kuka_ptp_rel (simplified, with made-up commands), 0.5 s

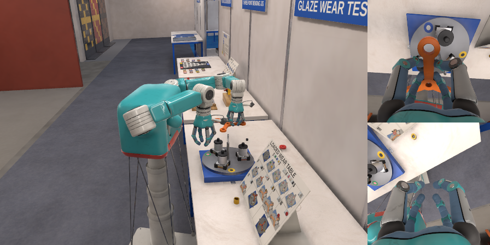R joints 106 91 -79 121 -62 96 22, 346 -331 333, -1 0 -100, -85 -52 1, 28, tips 0 -21 123, 21 0 123, 0 20 123, -21 0 123. L joints 90 38 -65 93 -82 99 48, 447 95 244, -4 0 -100, 90 -43 -4, 25, tips 0 19 121, 19 0 121, 0 -19 121, -20 0 121. Torso joints 492. Base. Camera 546 -1454 897, -23 90 -38, 97 23 -4

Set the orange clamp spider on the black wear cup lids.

R: GRIP(27.5)
L: PTP_REL {A1 1.01, A2 -8.18, A3 -1.98, A4 -7.74, A5 -2.29, A6 -1.91, A7 -3.45}
L: GRIP(10.1)
